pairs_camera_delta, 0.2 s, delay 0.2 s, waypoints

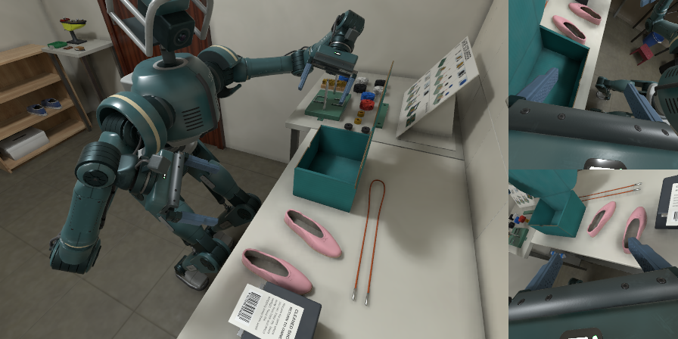R -87 50 554, 82 28 50, 4 84 -54, 110. L 189 -216 755, -39 92 -3, -91 -38 18, 110. Base. Camera 582, -4 -76 -64

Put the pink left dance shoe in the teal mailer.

R: position x=+37 y=-13 z=+25 rotation rx=+4.6 ry=-1.8 rz=+1.8 | L: position x=+0 y=+0 z=+0 | base forward=+0 left=+0 turn_left=+0.0
